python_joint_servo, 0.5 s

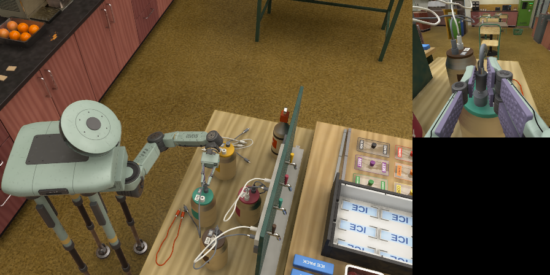R joints -77 75 70 109 21 80 65, 591 -23 264, -23 -97 -13, -97 23 -1, 16. Torso joints 540. Base. Camera 611 -1136 1822, 0 67 -75, 100 -4 -4
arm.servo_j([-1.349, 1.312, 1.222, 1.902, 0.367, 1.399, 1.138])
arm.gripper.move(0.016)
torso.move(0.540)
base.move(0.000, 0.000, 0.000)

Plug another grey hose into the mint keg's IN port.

arm.servo_j([-1.347, 1.315, 1.248, 1.904, 0.407, 1.412, 1.148])
arm.gripper.move(0.000)
